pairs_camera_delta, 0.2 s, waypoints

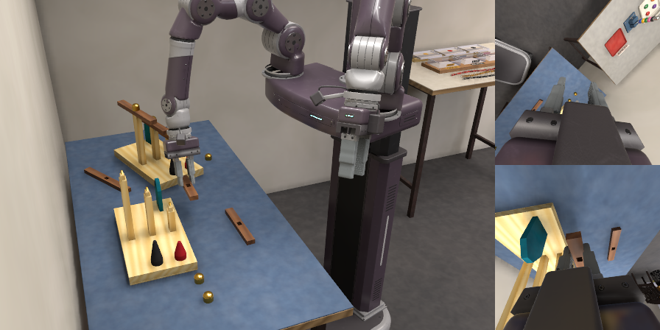R -178 45 1452, 11 98 19, 93 -17 32, 23. L 206 10 986, -10 98 18, -56 9 -82, 46. Base. Camera 845, -1 -88 -48

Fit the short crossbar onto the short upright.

R: position x=-5 y=-18 z=-50 rotation rx=-0.2 ry=+0.7 rz=-0.1 grip=-23 | L: position x=+0 y=+0 z=+0 | base forward=+0 left=+0 turn_left=+0.0
